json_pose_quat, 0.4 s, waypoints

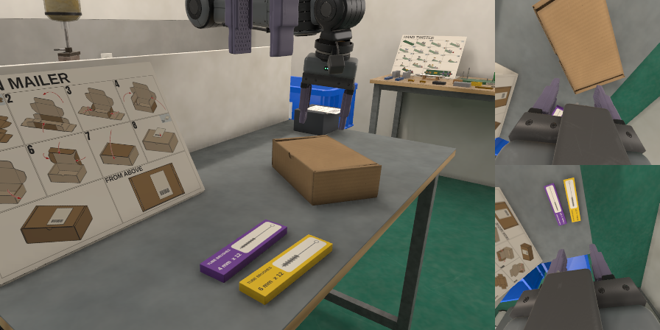R 444 -249 1077, 0 0 -100, 95 -30 0, 46. L 438 118 916, -10 12 -99, 99 10 -9, 68. Base. Camera 605 -662 1099, -37 87 -34, 92 39 1
{"right": {"position": [0.444, -0.249, 1.077], "rotation": [0.000, 0.806, 0.593, 0.002], "gripper": 0.046}, "left": {"position": [0.438, 0.118, 0.916], "rotation": [0.078, -0.670, -0.738, -0.013], "gripper": 0.068}, "base": [0.000, 0.000, 0.000]}

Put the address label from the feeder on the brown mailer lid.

{"right": {"rotation": [0.001, 0.806, 0.592, 0.003]}, "left": {"position": [0.437, 0.280, 0.920], "rotation": [0.186, -0.719, -0.669, -0.016]}}
